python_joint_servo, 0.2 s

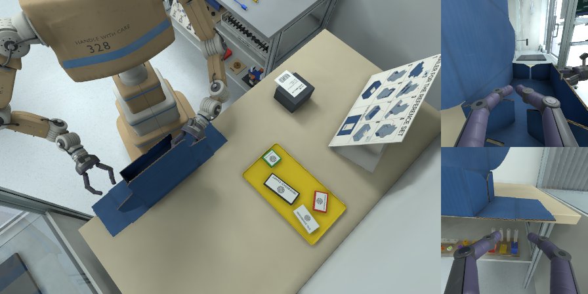R joints 17 51 -87 94 55 -10 139, 424 -296 783, 94 23 -25, 24 -97 2, 45, tips 0 -31 146, 0 31 147. L joints 22 14 -30 77 -36 9 106, 481 1 877, 48 -87 -9, -88 -48 -2, 3, tips 0 10 146, 0 -10 146. Torso joints 491. Base. Camera 873 -12 1860, -33 17 -93, 48 88 -1
right.servo_j([0.301, 0.893, -1.520, 1.645, 0.960, -0.180, 2.418])
right.gripper.move(0.045)
right.move_thumb(0.000, -0.031, 0.146)
right.move_index(0.000, 0.031, 0.147)
left.servo_j([0.378, 0.247, -0.518, 1.346, -0.627, 0.153, 1.844])
left.gripper.move(0.003)
left.move_thumb(0.000, 0.010, 0.146)
left.move_index(0.000, -0.010, 0.146)
torso.move(0.491)
base.move(0.000, 0.000, 0.000)

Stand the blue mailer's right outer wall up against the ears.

right.servo_j([0.379, 0.851, -1.471, 1.584, 0.867, -0.208, 2.447])
right.gripper.move(0.046)
left.servo_j([0.378, 0.240, -0.525, 1.312, -0.620, 0.179, 1.822])
left.gripper.move(0.001)
left.move_thumb(0.000, 0.009, 0.145)
left.move_index(0.000, -0.008, 0.146)
